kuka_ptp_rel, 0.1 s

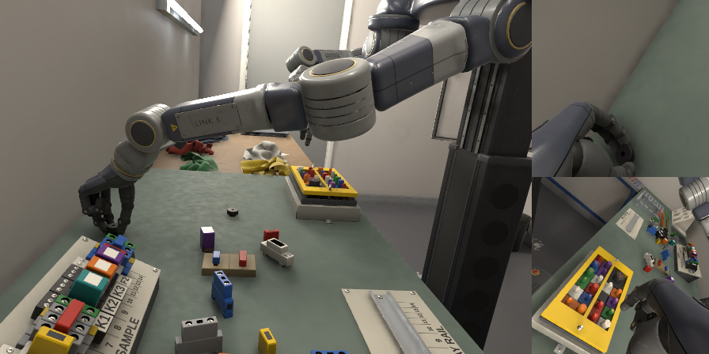R joints 91 81 -101 123 110 -67 -64, 281 -210 1003, -1 0 -100, 0 100 0, 47, tips 15 4 124, 15 89 126, 6 44 74, -10 40 66, -22 40 59. L joints 18 67 -84 36 82 -38 -16, 698 131 866, 0 0 -100, -87 49 0, 17, tips 15 -30 124, 24 -62 126, 6 -62 125, -10 -40 62, -21 -40 56. Torso joints 649. Base. Camera 470 817 1179, -8 -96 -28, -99 6 8

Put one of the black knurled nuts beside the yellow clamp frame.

R: GRIP(47.5)
L: GRIP(2.7)
L: SET_ring({ring_x 0.1, ring_y 0.0, ring_z -2.0})
L: SET_little({little_x 0.0, little_y -0.1, little_z -0.9})
